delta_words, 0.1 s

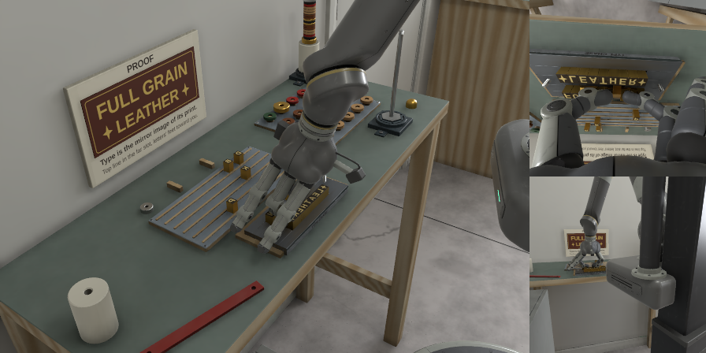R 25 597 775, -25 96 16, -57 -2 -82, 15, tips 0 -20 158, 30 123 159, 0 18 160, -30 118 163. Base. Camera 631, -2 57 82, 100 3 0

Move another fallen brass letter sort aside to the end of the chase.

R right 0 close 5t500503500i500502498m500496500r500506494 B500500500
